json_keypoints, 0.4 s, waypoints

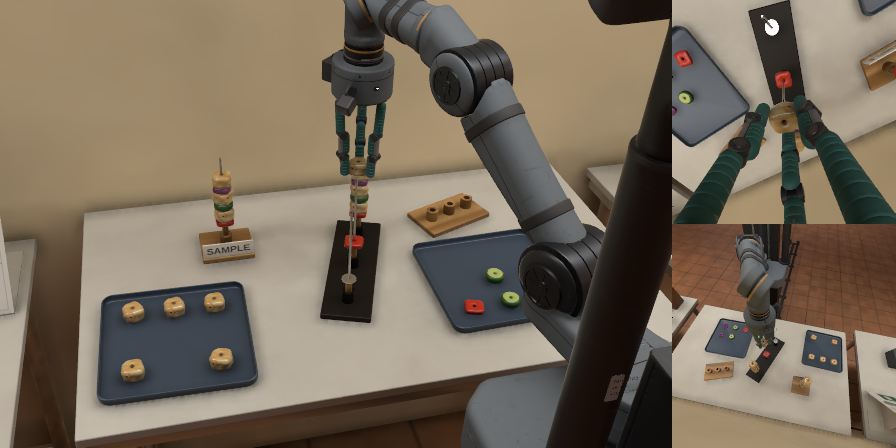R 635 199 232, 2 0 -100, -18 98 0, 35. Base. Camera -481 524 939, 79 -20 -58, -23 -97 2
{"arm": {"points": [633.6, 199.3, 352.3, 640.5, 172.3, 232.4, 630.4, 226.2, 232.2]}, "base": [0.0, 0.0, 0.000]}

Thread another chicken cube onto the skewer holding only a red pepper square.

{"arm": {"points": [628.8, 202.0, 300.2, 635.2, 178.1, 180.3, 626.2, 226.2, 180.2]}, "base": [-0.1, 0.0, 0.000]}
